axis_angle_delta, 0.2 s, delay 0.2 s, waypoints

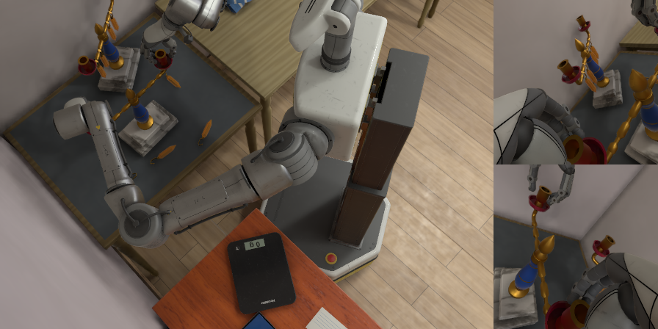R 601 -87 295, 0 -2 -100, 89 45 -1, 38, tips 14 25 134, 26 78 135, 7 79 136, -11 76 132. L 723 190 297, -1 1 -100, -66 75 2, 38, tips 14 -25 134, 26 -79 136, 6 -79 136, -11 -75 132. Base. Camera -29 705 1702, 17 -34 -92, -95 -31 -7

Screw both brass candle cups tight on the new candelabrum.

right position: 0.3 -0.3 -0.1; rotation: 0.02 0.01 1.00 43.9; gripper: 3.8; thumb: 0.0 -0.1 0.0; index: 0.0 0.0 0.0; middle: 0.0 -0.2 -0.1; ring: 0.0 0.1 0.0
left position: 0.1 -0.3 -0.1; rotation: -0.01 -0.03 1.00 44.7; gripper: 3.7; thumb: 0.0 -0.1 0.0; index: 0.0 0.0 0.0; middle: 0.1 0.1 0.0; ring: 0.0 -0.1 0.0
base: 0.0 0.0 0.0
